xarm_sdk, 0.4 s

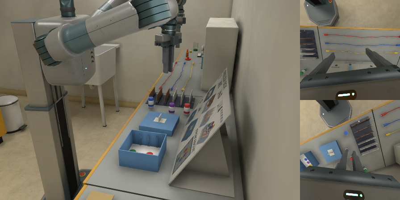R 509 -25 210, 0 0 -100, 66 75 0, 18. L 560 448 242, 0 0 -100, 0 100 0, 128. Base. Camera 520 -1123 539, -8 91 -40, 100 8 -1
right.set_servo_cartesian([508.7, -24.9, 210.3, -179.9, 0.2, 138.7])
right.set_gripper_position(123)
left.set_servo_cartesian([560.3, 448.1, 242.2, -179.9, -0.1, -180.0])
left.set_gripper_position(850)
base.move(0.0, 0.0, 0.0)

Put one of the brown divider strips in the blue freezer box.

right.set_servo_cartesian([509.5, 36.6, 156.9, -180.1, -0.2, 107.3])
left.set_servo_cartesian([560.6, 448.2, 241.9, -180.0, -0.1, -180.0])
base.move(0.0, -0.1, 0.0)
